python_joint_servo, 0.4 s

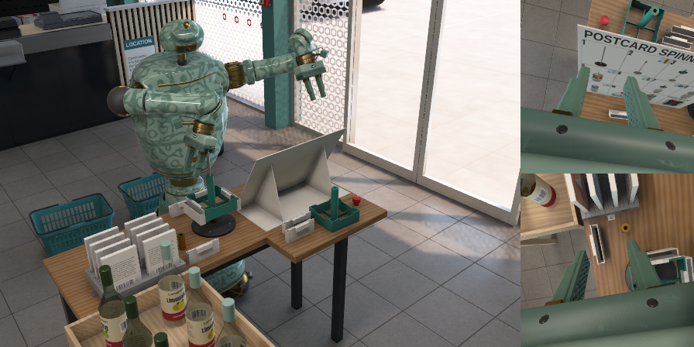R joints 123 28 -108 77 -135 132 84, 582 -268 1053, 1 -41 -91, -100 -1 -1, 44. L joints 114 63 -71 110 -136 122 4, 520 320 1142, 46 0 -89, 0 -100 0, 40. Torso joints 264. Base. Camera 1868 -957 1772, -72 53 -46, 61 79 -3
right.servo_j([2.151, 0.495, -1.891, 1.341, -2.364, 2.299, 1.473])
right.gripper.move(0.044)
left.servo_j([1.992, 1.092, -1.238, 1.926, -2.372, 2.123, 0.075])
left.gripper.move(0.040)
torso.move(0.264)
base.move(0.000, 0.000, 0.000)

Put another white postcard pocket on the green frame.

right.servo_j([2.151, 0.498, -1.890, 1.344, -2.364, 2.298, 1.473])
left.servo_j([1.994, 1.090, -1.239, 1.927, -2.373, 2.125, 0.076])
base.move(0.036, 0.002, -0.004)
